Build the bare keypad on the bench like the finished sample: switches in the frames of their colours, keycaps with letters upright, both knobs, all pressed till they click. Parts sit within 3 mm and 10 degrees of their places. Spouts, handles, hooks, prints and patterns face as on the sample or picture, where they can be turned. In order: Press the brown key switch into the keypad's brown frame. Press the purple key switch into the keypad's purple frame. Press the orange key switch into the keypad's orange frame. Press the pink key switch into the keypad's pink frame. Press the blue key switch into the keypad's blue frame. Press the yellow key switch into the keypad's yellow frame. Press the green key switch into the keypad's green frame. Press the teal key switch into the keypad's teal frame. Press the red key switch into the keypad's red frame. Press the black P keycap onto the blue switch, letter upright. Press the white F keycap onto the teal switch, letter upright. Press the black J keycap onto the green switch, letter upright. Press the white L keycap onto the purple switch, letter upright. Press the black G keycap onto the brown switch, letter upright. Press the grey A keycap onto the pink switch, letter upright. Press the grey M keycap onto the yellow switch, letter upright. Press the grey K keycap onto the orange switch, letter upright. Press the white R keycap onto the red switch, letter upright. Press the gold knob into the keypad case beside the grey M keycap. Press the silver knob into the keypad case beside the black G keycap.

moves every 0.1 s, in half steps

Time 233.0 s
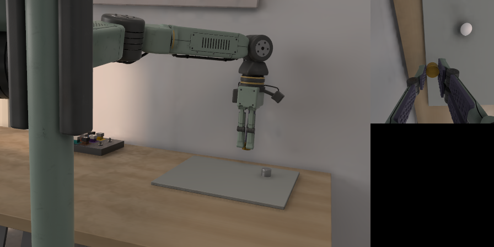C510 R544559522500600500460500408022e461497481

R387498536
R378500537
R378500537498498502500
R380502537
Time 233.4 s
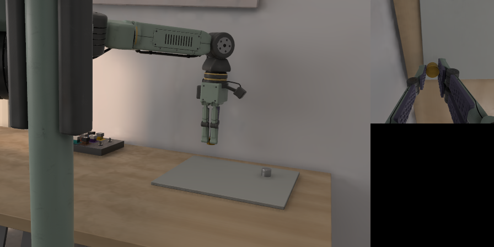C510 R517559531500600500461500408022e440495482

R380500537
R382500538500498500500
R380500539
R380500537
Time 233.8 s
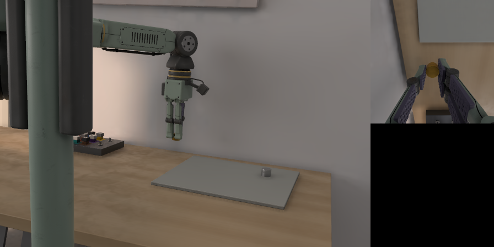C510 R493559538500600500463500407022e423495480

R378500537500498500500
R380500537
R378500539500498502500
R382502538500498502500
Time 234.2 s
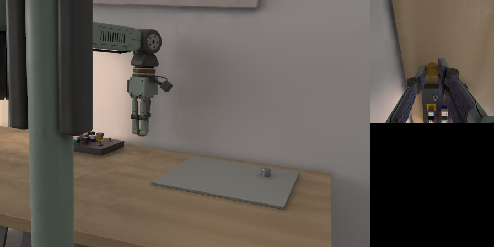C510 R467559546500600500464500407022e410496476

R391504533
R408510529
R429516521
R462518511
